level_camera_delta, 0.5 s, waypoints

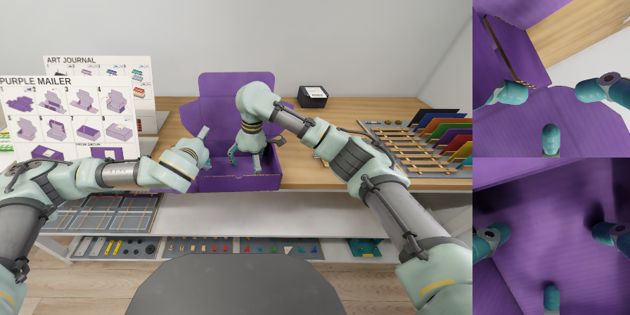R 45 454 448, 1 100 -1, -69 0 -73, 84, tips 0 -51 147, 43 25 147, -43 25 146. L -121 383 471, 1 44 90, -100 1 1, 46, tips 0 32 134, 26 -16 133, -26 -16 132. Base. Head 0 43. Camera 473, 0 68 73, 100 0 0

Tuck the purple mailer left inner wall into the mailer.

R499511499500500500501t500500500i500500499m500500500 L417470439437519467501t500500500i501500500m499500501 B500500500
